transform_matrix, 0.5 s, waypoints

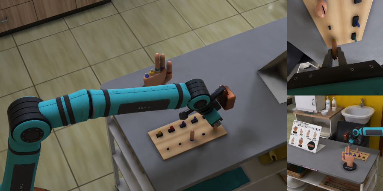R 860 153 64, 41 13 -90, -31 95 0, 16. Camera 501 -905 1480, 6 65 -75, 99 -13 -4
matrix: -0.858 -0.307 0.412 0.860 -0.278 0.952 0.130 0.153 -0.432 -0.003 -0.902 0.064; gripper: 0.016

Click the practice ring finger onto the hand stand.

matrix: -0.856 -0.315 0.411 0.818 -0.285 0.949 0.133 0.182 -0.432 -0.003 -0.902 0.158; gripper: 0.000
